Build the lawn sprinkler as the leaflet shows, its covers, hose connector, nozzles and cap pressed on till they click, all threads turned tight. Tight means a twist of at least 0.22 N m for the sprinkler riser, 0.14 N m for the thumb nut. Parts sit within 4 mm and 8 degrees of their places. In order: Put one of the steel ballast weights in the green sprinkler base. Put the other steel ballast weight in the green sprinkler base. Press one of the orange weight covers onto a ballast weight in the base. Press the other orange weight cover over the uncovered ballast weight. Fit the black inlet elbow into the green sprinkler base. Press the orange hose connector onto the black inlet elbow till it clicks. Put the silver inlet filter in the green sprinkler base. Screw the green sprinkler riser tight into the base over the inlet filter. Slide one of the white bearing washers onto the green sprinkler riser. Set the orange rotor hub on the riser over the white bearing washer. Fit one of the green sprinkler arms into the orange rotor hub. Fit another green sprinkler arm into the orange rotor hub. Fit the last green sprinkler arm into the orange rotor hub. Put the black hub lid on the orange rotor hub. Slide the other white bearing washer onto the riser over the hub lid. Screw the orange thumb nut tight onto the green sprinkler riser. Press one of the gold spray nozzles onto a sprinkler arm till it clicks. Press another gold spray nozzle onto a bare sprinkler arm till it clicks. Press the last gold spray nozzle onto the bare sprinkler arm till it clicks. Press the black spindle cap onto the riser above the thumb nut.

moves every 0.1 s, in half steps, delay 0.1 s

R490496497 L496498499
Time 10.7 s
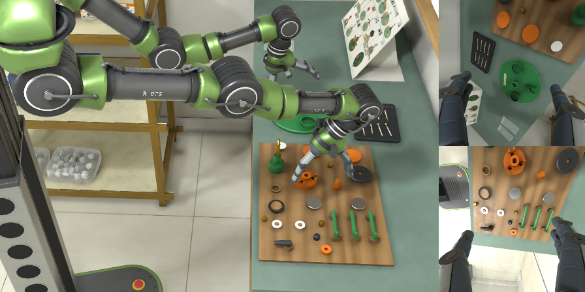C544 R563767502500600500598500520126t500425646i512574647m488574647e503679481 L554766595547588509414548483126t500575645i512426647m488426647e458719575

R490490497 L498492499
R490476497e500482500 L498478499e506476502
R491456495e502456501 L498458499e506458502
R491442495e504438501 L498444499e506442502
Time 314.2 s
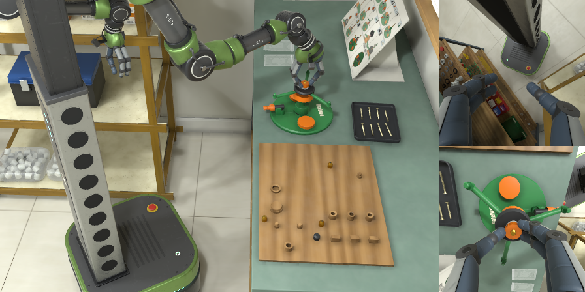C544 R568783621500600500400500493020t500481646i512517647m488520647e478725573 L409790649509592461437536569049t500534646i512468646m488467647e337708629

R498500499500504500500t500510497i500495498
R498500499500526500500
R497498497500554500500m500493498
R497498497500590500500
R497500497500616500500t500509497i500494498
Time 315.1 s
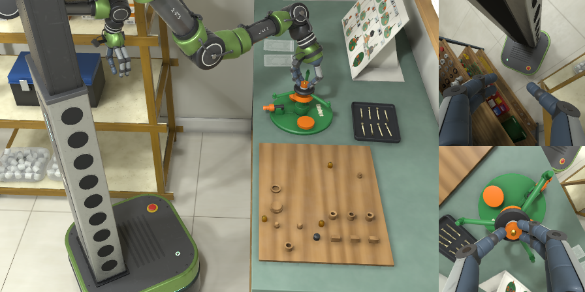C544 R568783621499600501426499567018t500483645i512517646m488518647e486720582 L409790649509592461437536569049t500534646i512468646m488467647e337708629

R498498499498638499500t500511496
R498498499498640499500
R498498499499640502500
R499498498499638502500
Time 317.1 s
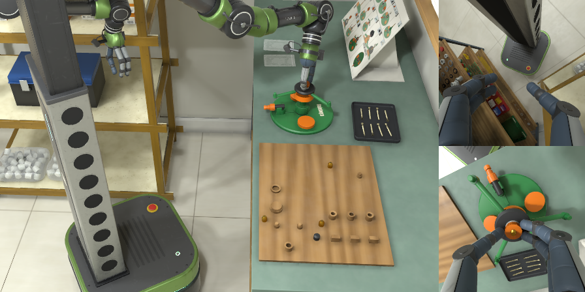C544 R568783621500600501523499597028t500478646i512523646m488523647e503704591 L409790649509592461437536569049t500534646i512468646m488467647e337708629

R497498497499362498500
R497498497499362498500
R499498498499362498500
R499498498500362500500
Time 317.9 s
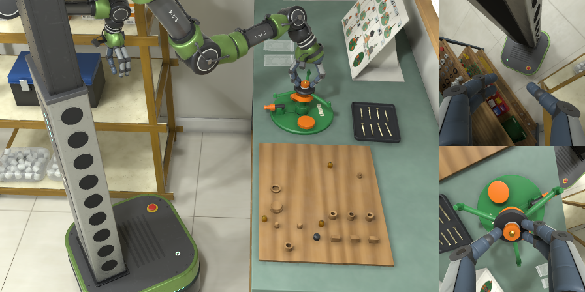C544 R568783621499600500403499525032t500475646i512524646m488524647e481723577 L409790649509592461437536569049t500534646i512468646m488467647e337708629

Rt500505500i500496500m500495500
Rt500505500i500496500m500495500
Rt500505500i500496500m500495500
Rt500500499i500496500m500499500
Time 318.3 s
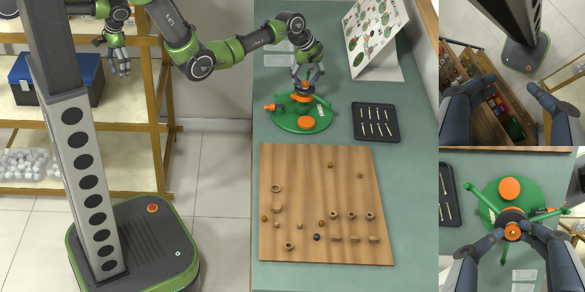C544 R568783621500600500400500493022t500480646i512519646m488519647e478725573 L409790649509592461437536569049t500534646i512468646m488467647e337708629

Rt500499499i500496500m500500499
Ri500496500
Ri500495500
Rt500503499i500499499m500497499
R498498499t500507498i500497498m500494499
Rm500495499
R498498499500504500500t500505499m500496499
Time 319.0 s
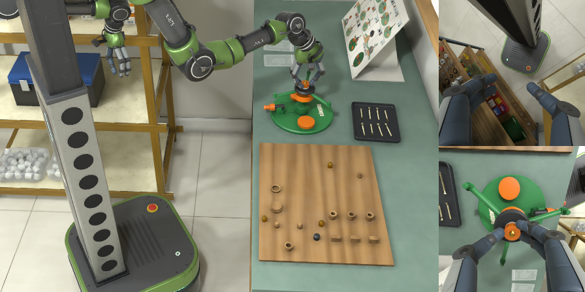C544 R568783621500600500400500494019t500480645i512515646m488518646e478725573 L409790649509592461437536569049t500534646i512468646m488467647e337708629

R498498499500526500500t500505499m500495499
R498498499500554500500t500506498i500496499
R497498497500590500500m500494498
R497498497500614500500t500507498
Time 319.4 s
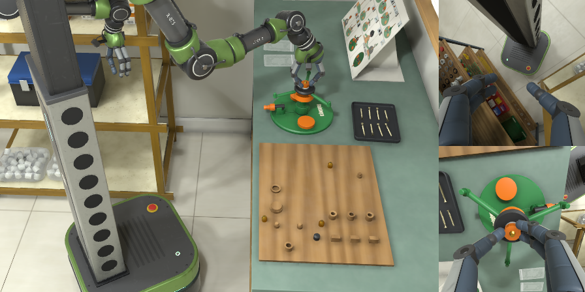C544 R568783621500600500401500511019t500481645i512515646m488518647e479725574 L409790649509592461437536569049t500534646i512468646m488467647e337708629

R499498498500630500500i500496499
R499498498498638499500
R499498498498640499500
R499498498498640499500
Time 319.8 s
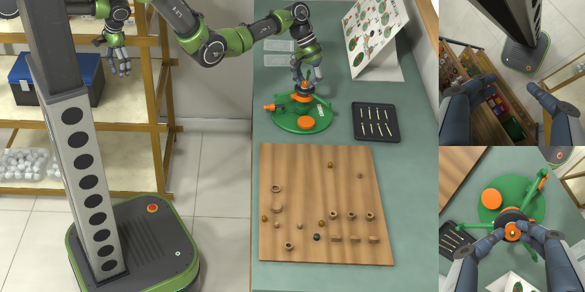C544 R568783621499600501433499574018t500481645i512515646m488518646e486720582 L409790649509592461437536569049t500534646i512468646m488467647e337708629

R499498498498638499500t500508498i500494498m500492498
R499498498498638499500t500509497m500491497
R499498496498640499500i500493498
R497498495500638500500
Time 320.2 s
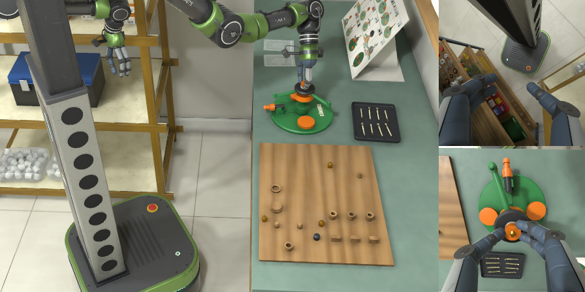C544 R567783622500600500505500600018t500482645i512515646m488518646e498709590 L409790649509592461437536569049t500534646i512468646m488467647e337708629

R497498495499626502500
R497498495501608502500
R497498497501574502500
R497498497
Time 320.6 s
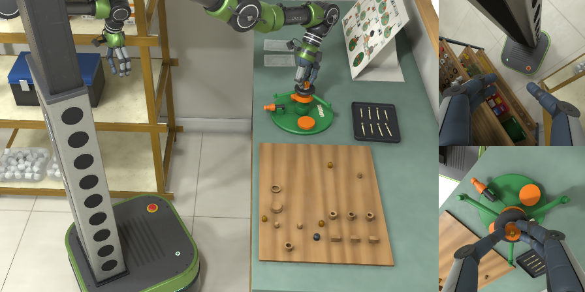C544 R567783621500600499567500574018t500482645i512515646m488518646e509698592 L409790649509592461437536569049t500534646i512468646m488467647e337708629

hold
hold
Rt500507498i500494498
R496498499500500500500t500505498i500495498m500493498
Rt500503499i500498499m500496499
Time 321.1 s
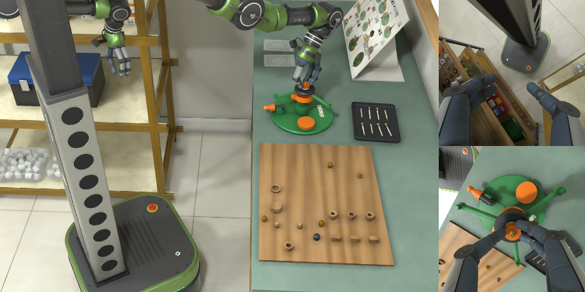C544 R567783621500600500575500566018t500481645i512515646m488518646e511696592 L409790649509592461437536569049t500534646i512468646m488467647e337708629

R496498499500498500500t500501500i500499500m500499500
R497498497500482500500t500499500i500501500m500501500
R499498498500458500500t500497500i500503500m500503500
R499498498500426500500t500496500i500504500m500504500
R501498498500398500500t500496500i500504500m500504500
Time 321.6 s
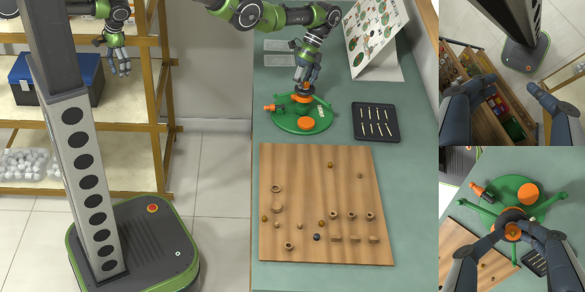C544 R567783621500600500566500575023t500479645i512517647m488521647e510697592 L409790649509592461437536569049t500534646i512468646m488467647e337708629

R498498499500376500500t500498500i500505500m500502500
R498498499500366500500t500499500i500505500
R499498498500362500500t500499500
R499498498500362500500
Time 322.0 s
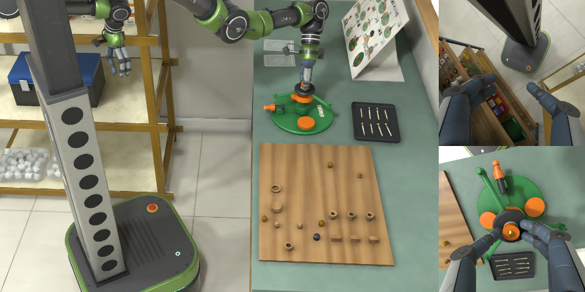C544 R568783621499600501504499600030t500476645i512523647m488524647e501706591 L409790649509592461437536569049t500534646i512468646m488467647e337708629

R499498496499362498500
R499498498499362498500
R499498498499362498500
R499498498501362498500
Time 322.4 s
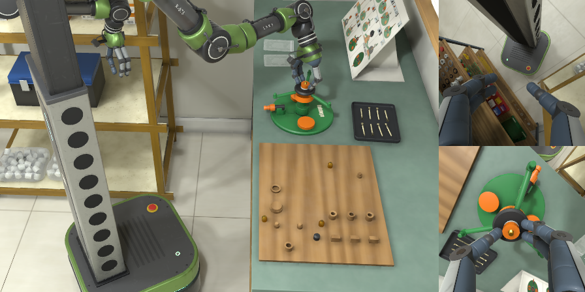C544 R568783621499600500432499573031t500475645i512524647m488524647e489717584 L409790649509592461437536569049t500534646i512468646m488467647e337708629

R499498498501370498500
R499498498501382498500
R500498500501410498500t500504500i500495500m500495500
R501500498501446498500
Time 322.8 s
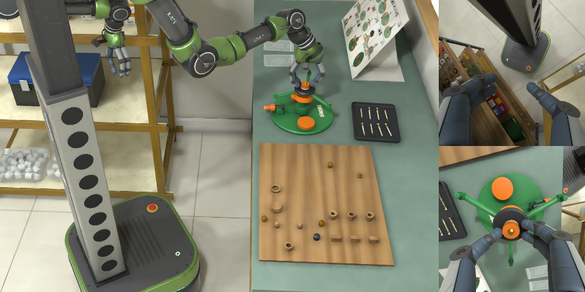C544 R568783621499600500400499510031t500475645i512524647m488523647e480724576 L409790649509592461437536569049t500534646i512468646m488467647e337708629

Rt500504500i500495500m500495500
Rt500499500i500495500m500495500
Rt500499500i500495500m500495500
Ri500495500m500495500
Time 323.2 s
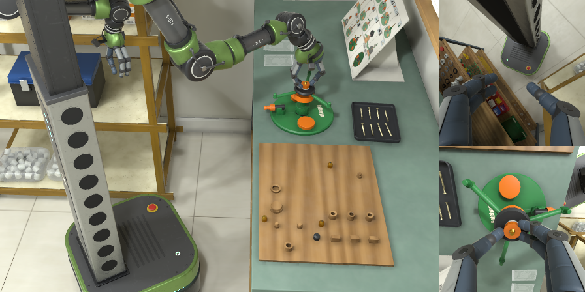C544 R568783621500600500400500493023t500478645i512518647m488517647e478725573 L409790649509592461437536569049t500534646i512468646m488467647e337708629

Rt500502499i500499499m500498499
Rt500506498i500496498m500496498
Rt500510497i500493497m500493497
Rt500511497i500492497m500492497
R498496499500514500500
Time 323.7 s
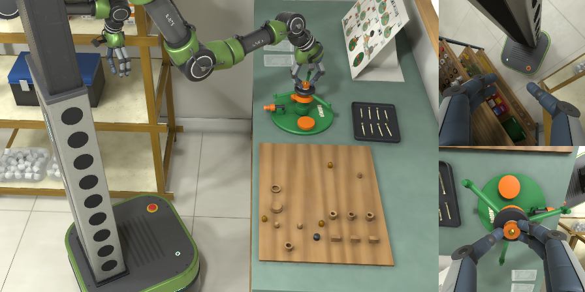C544 R568783621500600500400500493020t500479645i512516646m488515646e478725573 L409790649509592461437536569049t500534646i512468646m488467647e337708629

R499496498500540500500t500509497i500492497
R497498497500572500500
R497498497500604500500
R496498499500624500500
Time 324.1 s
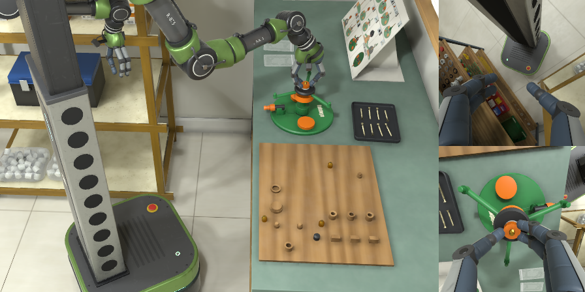C544 R568783621500600500401499511018t500480645i512516646m488515646e479725575 L409790649509592461437536569049t500534646i512468646m488467647e337708629

R498498499498636499500
R498498499498638499500
R496496499498638499500
R497496497498638499500
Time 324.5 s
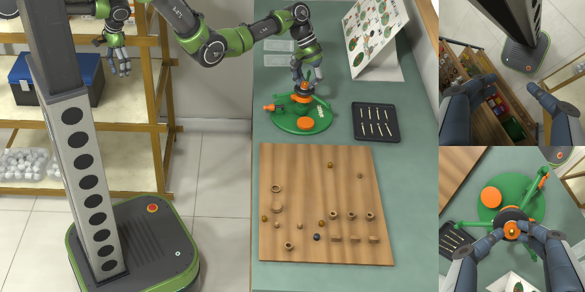C544 R568784621499600501433499574018t500480645i512516646m488515646e487719583 L409790649509592461437536569049t500534646i512468646m488467647e337708629

R496498499498640499500
R497498497498640499500
R496496499499640502500
R497496497499632502500
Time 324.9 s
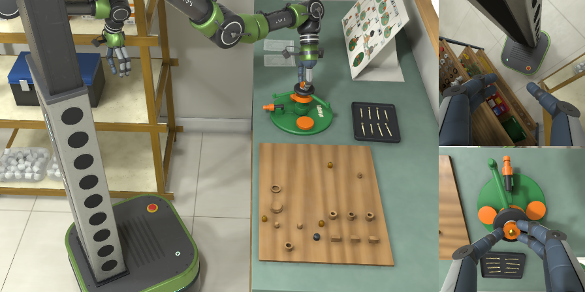C544 R568784621501600500505500600018t500480645i512516646m488514646e499708590 L409790649509592461437536569049t500534646i512468646m488467647e337708629

R497496497499620502500
R497496497499590502500
R496496499500554500500
R496496499500524500500
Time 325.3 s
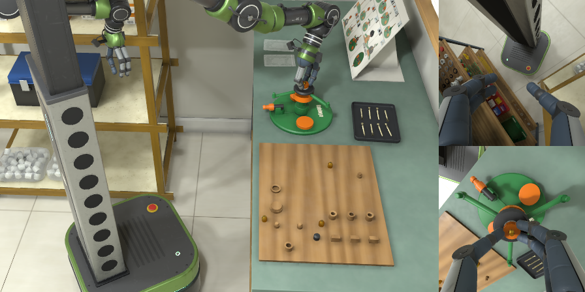C544 R567784621500600500568500573018t500480645i512516646m488515646e510697592 L409790649509592461437536569049t500534646i512468646m488467647e337708629

hold
hold
hold
hold
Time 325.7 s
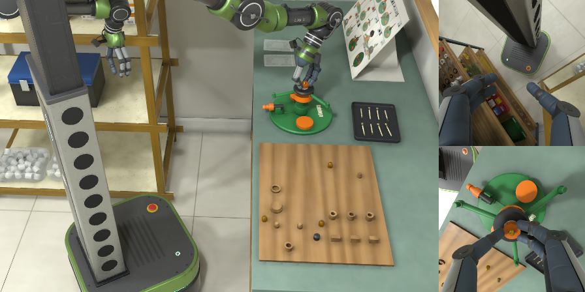C544 R567784621500600500575500566018t500480645i512516646m488515646e511696592 L409790649509592461437536569049t500534646i512468646m488467647e337708629

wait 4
R498496499500498500500t500505499i500496499m500497499
R498496499500492500500t500501500i500499500m500499500
R498496499500470500500t500498500i500501500m500501500
R498496499500444500500t500497500i500503500m500503500
R498496499500410500500t500497500i500504500m500504500
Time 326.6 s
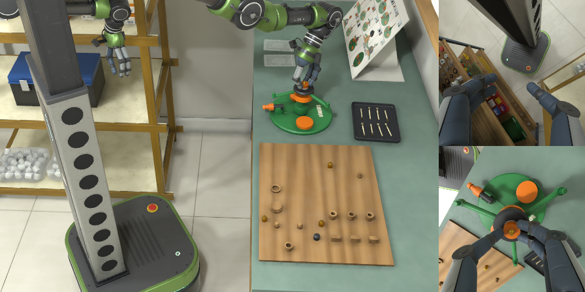C544 R567783621500600500572500570021t500478645i512517646m488515646e511696592 L409790649509592461437536569049t500534646i512468646m488467647e337708629

R499498498500386500500
R497498497500370500500i500504500m500506500
R497498495500366500500i500503500
R497498497500362500500i500503500
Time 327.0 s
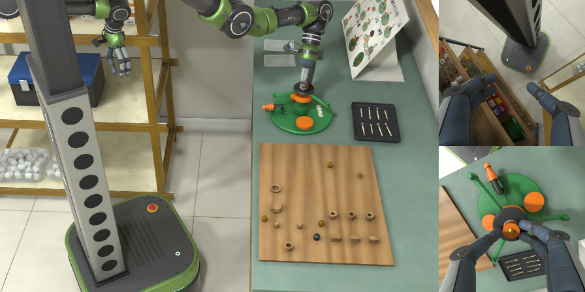C544 R568783621500600501523500597028t500475645i512521646m488520646e503704591 L409790649509592461437536569049t500534646i512468646m488467647e337708629

R499498498499362498500m500502500
R499498498499362498500
R499498498499362498500
R499498498500362500500
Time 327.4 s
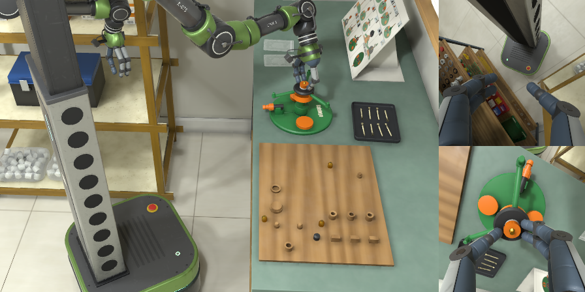C544 R568783621499600500447499585031t500475645i512523646m488523646e490716585 L409790649509592461437536569049t500534646i512468646m488467647e337708629

R499500498500364500500
R501498498501376498500
R501498498501394496500t500503500i500496500m500496500
R501498498501430496500t500504500i500495500m500495500
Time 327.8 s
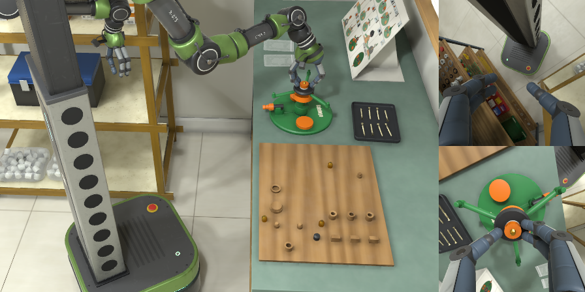C544 R568783621499600500403499525031t500475645i512524646m488524646e481724577 L409790649509592461437536569049t500534646i512468646m488467647e337708629

R499498498501462498500t500504500
R498500499t500504500i500495500m500499500
Rt500504500i500495500m500501500
Rt500504500i500500499
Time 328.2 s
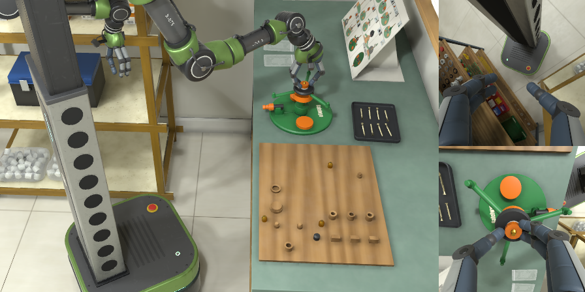C544 R568783621500600500400500494023t500480645i512519647m488520647e478725573 L409790649509592461437536569049t500534646i512468646m488467647e337708629

Rt500501500i500498499m500498500
Rt500504498i500494498m500495499
Rt500508497i500490498m500491498
Rm500493498
R499498498500504500500t500505498i500493498m500495498
R499498498500526500500
R499498498500554500500i500494498
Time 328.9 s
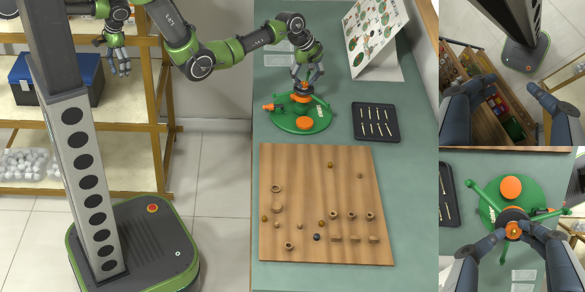C544 R568783621500600500400500494019t500482645i512518647m488519646e478725573 L409790649509592461437536569049t500534646i512468646m488467647e337708629

R499498498500590500500t500506498
R499498498500616500500
R499498498500632500500
R498498499499636498500t500507498i500494498m500494499
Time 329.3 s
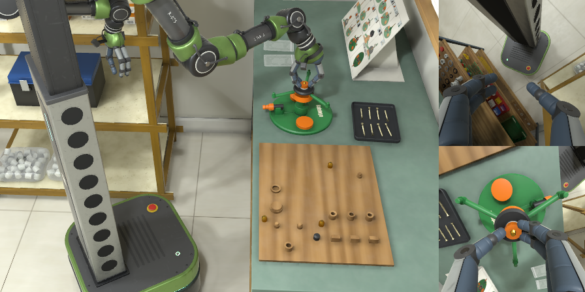C544 R568783621499600500406499534019t500482645i512517646m488519646e481723577 L409790649509592461437536569049t500534646i512468646m488467647e337708629

R498498499499638498500t500508497m500493498
R498498499498638499500t500509497i500492498
R498498499498640499500
R499498498498640501500
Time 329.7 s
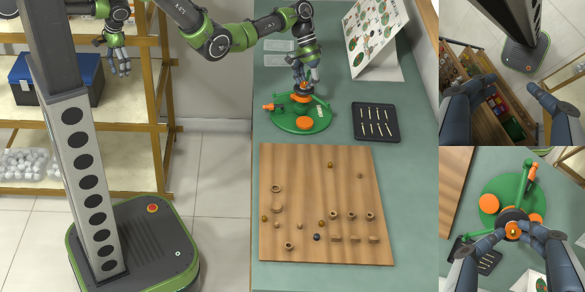C544 R567783621500600501457499590019t500482645i512517646m488518646e491715586 L409790649509592461437536569049t500534646i512468646m488467647e337708629

R499498498499640502500
R499498498499638502500
R499498498499626502500
R497498497499608502500
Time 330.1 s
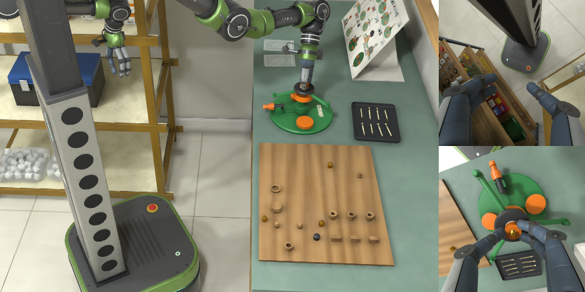C544 R567783621501600500534500594019t500482645i512517646m488518646e504703591 L409790649509592461437536569049t500534646i512468646m488467647e337708629

R497498497499574502500
hold
hold
R497498497502504501500
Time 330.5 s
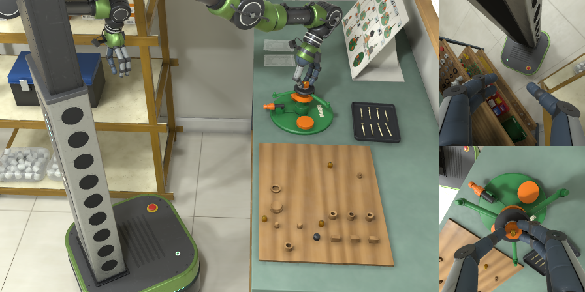C544 R567783621500600499574501567019t500482645i512517647m488518646e511695592 L409790649509592461437536569049t500534646i512468646m488467647e337708629

Rt500508497i500494497m500494498
Ri500493497m500493498
Rt500507498i500494498m500494499
Rt500503499i500497499m500497499
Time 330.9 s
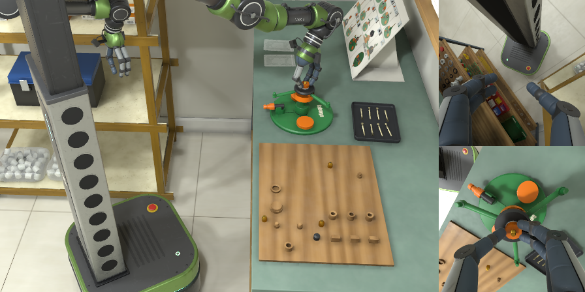C544 R567783621500600500575500566019t500482644i512517646m488519646e512696592 L409790649509592461437536569049t500534646i512468646m488467647e337708629

R498498499500496500500t500499500i500500501m500499500
R498498499500482500500t500499500i500501500m500501500
R499498498500458500500t500497500i500502500m500503500
R499498498500426500500t500497500i500504500m500504500
R499498498500398500500t500497500
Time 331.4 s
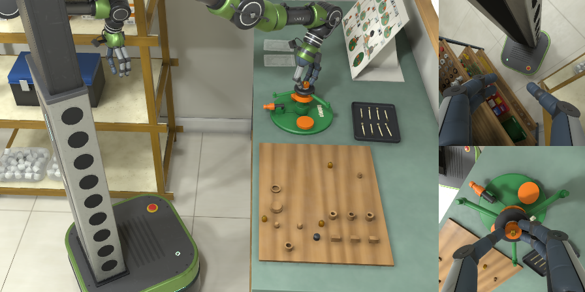C544 R567783621500600500569500572023t500480645i512519647m488520647e511696592 L409790649509592461437536569049t500534646i512468646m488467647e337708629

R498498499500378500500
R496498499500368500500i500503500
R497498497500362500500t500498501
R497498497500362500500
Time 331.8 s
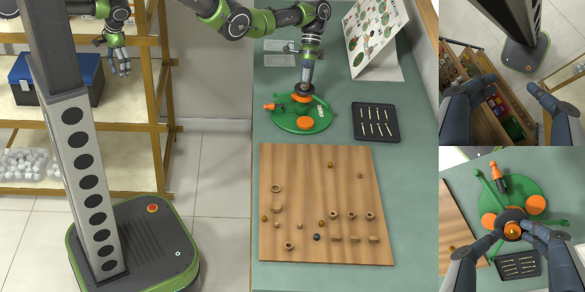C544 R568783621500600500514500599029t500477645i512523647m488523647e501706591 L409790649509592461437536569049t500534646i512468646m488467647e337708629

R499498496501362498500
R499498498501362498500t500499500
R499498498499362498500
R499498498499362498500
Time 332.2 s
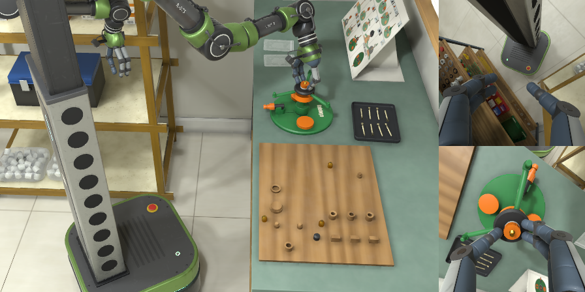C544 R568783621499600501440499580031t500475646i512524647m488523647e488718584 L409790649509592461437536569049t500534646i512468646m488467647e337708629

R501498498499370498500
R501498498501382498500
R500498500501410498500t500505500i500494500m500495500
R501500498501446498500
